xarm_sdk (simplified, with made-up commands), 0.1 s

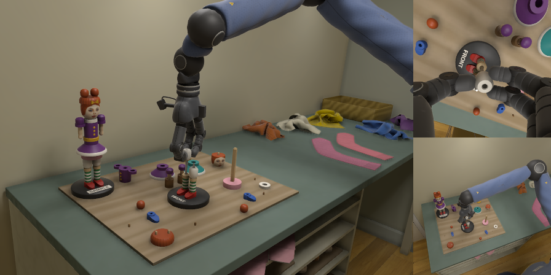R 755 56 134, 1 -6 -100, 11 -99 6, 14, tips 0 -19 158, 15 18 160, -15 17 160. Camera 290 885 488, 42 -86 -30, -89 -46 6
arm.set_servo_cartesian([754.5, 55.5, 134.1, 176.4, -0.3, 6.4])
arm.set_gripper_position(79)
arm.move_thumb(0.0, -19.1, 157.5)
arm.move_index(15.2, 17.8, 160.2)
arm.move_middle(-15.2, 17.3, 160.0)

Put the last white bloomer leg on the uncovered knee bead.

arm.set_servo_cartesian([753.8, 55.4, 130.7, 176.3, -0.3, 6.4])
arm.set_gripper_position(3)
arm.move_thumb(0.0, -15.7, 156.0)
arm.move_index(15.2, 14.2, 158.9)
arm.move_middle(-15.2, 13.8, 158.6)
